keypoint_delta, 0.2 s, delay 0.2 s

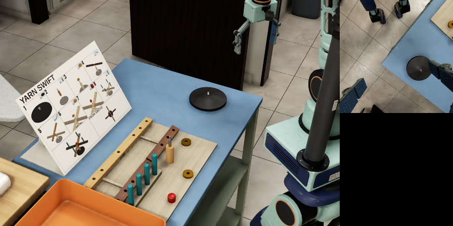R 308 911 1531, 0 100 0, -89 0 -46, 138. Base. Camera 1191, 0 62 79, 100 -1 0

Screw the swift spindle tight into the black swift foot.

R496492496464500482536500517 B500500500
